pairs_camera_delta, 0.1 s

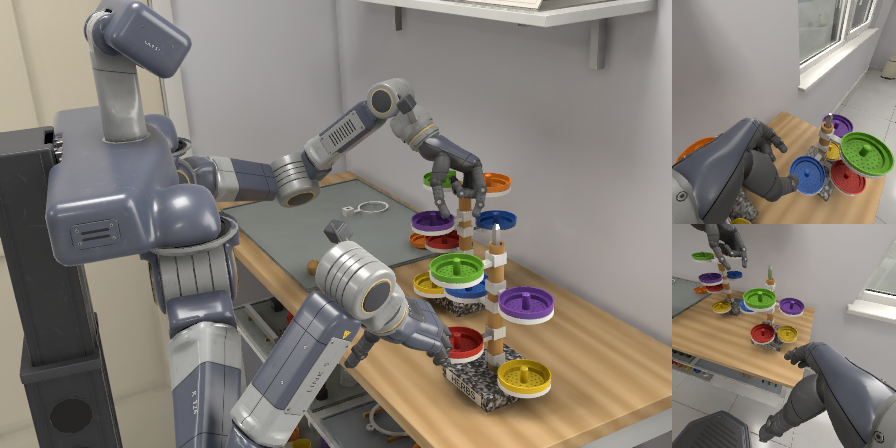R 76 173 1055, -21 67 71, 91 -13 40, 96, tips 15 -12 123, 21 106 124, 4 106 125, -13 107 122, -28 104 102. L 214 -24 1340, 2 99 -11, -99 4 10, 22, tips 15 -21 124, 15 -73 126, 7 -44 73, -10 -40 65, -21 -39 59. Base. Camera 1631, -7 -93 -37

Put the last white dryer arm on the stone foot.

R: position x=+0 y=+0 z=+0 thumb thumb_x=+0 thumb_y=+0 thumb_z=+0 | L: position x=-34 y=-6 z=+45 rotation rx=-0.1 ry=-5.7 rz=-1.8 grip=+1 thumb thumb_x=+0 thumb_y=+0 thumb_z=+0 index index_x=+0 index_y=+0 index_z=+0 middle middle_x=+0 middle_y=+0 middle_z=+0 ring ring_x=+0 ring_y=+0 ring_z=+1 little little_x=+0 little_y=+0 little_z=+1 | base forward=+0 left=+0 turn_left=+0.0
